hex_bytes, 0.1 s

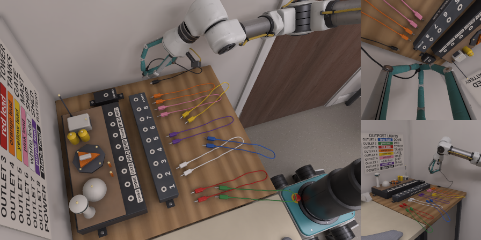R -79 654 566, -58 82 4, -75 -50 -44, 4, tips 0 -11 198, 3 1 198, -9 6 199. Base. Camera 802, 4 86 51, 100 -5 0

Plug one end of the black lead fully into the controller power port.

8108688218597C257DFFF8007E880A8008008007F580D80B800800800
